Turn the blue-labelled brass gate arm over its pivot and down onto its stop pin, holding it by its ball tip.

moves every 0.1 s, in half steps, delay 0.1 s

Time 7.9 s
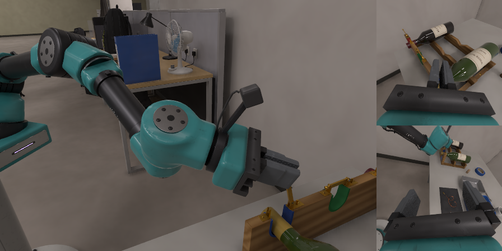C526 R406533311592533520534457416094 L538552327594529479473519406007

L526502513465500511500
L528504514465496511500
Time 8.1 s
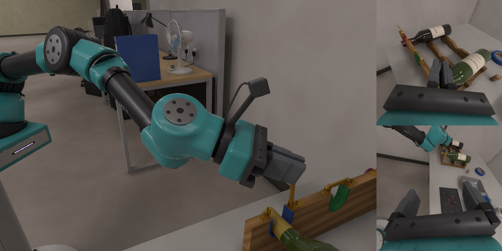C526 R406533311592533520534457416094 L541552328592529474471505404006

L526508513465494511500
L524512513465494511500
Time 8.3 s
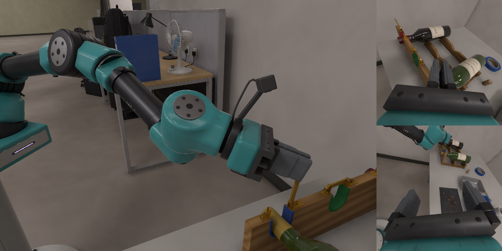C526 R406533311592533520534457416094 L544552330591529471472490404007

L524514511465494511500
L522516511467492512500
